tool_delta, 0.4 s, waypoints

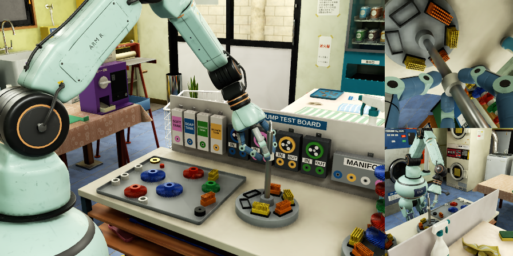R 193 430 1010, 44 87 -21, 79 -49 -38, 26, tips 0 -19 145, 20 10 146, -19 9 146. Base. Camera 1359, -1 33 95, 100 2 0

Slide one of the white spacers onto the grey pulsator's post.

R500461571498500500485t500499500i495499498m504500498 B500500500
